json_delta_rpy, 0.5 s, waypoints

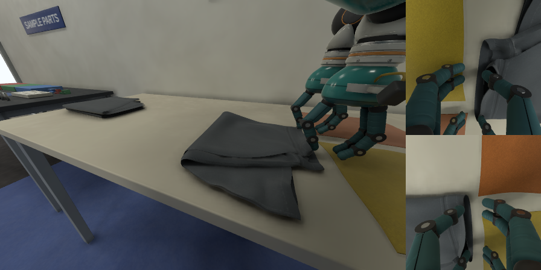R 544 -302 833, 2 3 -100, -39 -92 -3, 29, tips 0 -24 145, 12 23 147, -12 22 147. L 430 -256 832, 2 2 -100, 39 92 3, 28, tips 0 23 145, 12 -22 147, -12 -22 147. Base. Head 0 26. Camera 192 0 974, 90 0 -44, 0 -100 0

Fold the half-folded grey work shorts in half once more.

{"right": {"position": {"x": -10.6, "y": -24.7, "z": 29.0}, "rotation": {"roll": -5.9, "pitch": 2.9, "yaw": -0.1}, "thumb": {"thumb_x": 0.0, "thumb_y": -0.6, "thumb_z": 0.0}, "index": {"index_x": 0.0, "index_y": 0.1, "index_z": 0.1}, "middle": {"middle_x": 0.0, "middle_y": 0.6, "middle_z": 0.1}}, "left": {"position": {"x": -10.8, "y": -24.6, "z": 28.4}, "rotation": {"roll": -6.0, "pitch": 2.6, "yaw": -0.2}, "thumb": {"thumb_x": 0.0, "thumb_y": 0.3, "thumb_z": 0.1}, "index": {"index_x": 0.0, "index_y": -0.3, "index_z": 0.1}, "middle": {"middle_x": 0.0, "middle_y": -0.4, "middle_z": 0.3}}, "base": {"forward": 0.1, "left": 0.1, "turn_left": 0.0}}
